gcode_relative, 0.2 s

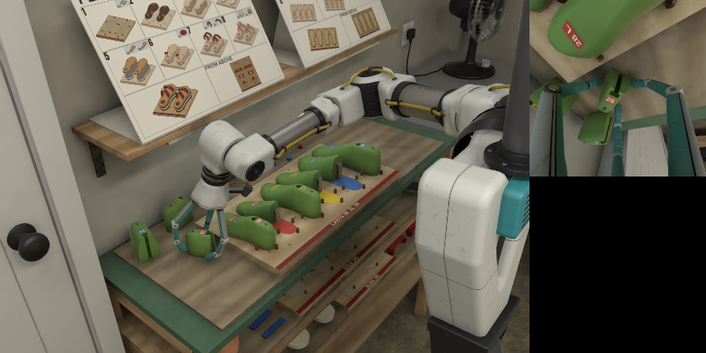R 611 60 33, 25 15 -96, -52 85 0, 59, tips 0 -42 199, 29 16 199, -29 17 199. Base. Camera -148 606 785, 59 -61 -53, -74 -67 -5

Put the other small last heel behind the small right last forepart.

G91 G1 X0.0 Y0.0 Z0.0 A0.0 B0.0 C0.0 S54.3
M100 (index) -2.3 -1.4 0.0
M100 (middle) 2.3 -1.2 0.0
